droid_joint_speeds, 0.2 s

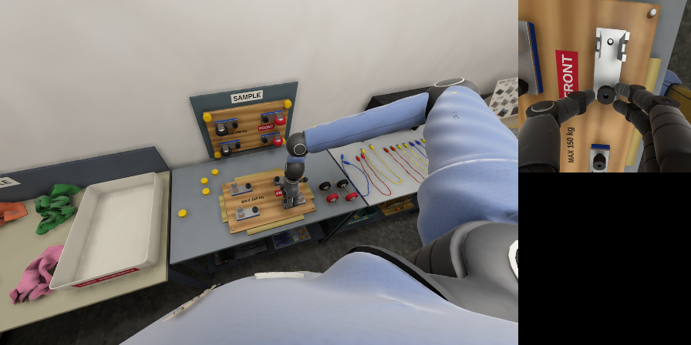R joints 83 49 -115 126 -67 -22 -21, 520 -255 67, 1 -1 -100, -100 -7 -1, 28, tips 0 -26 176, 15 25 178, -15 25 178. Torso joints 849. Camera 129 -24 857, 60 -13 -79, -22 -98 0

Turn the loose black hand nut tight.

[0.03, 0.01, -0.04, 0.00, 0.05, 0.01, -1.85, 0.81, 0.000, 0.000, 0.000, 0.000, 0.000, 0.000, 0.000, 0.000, 0.000, -0.003]
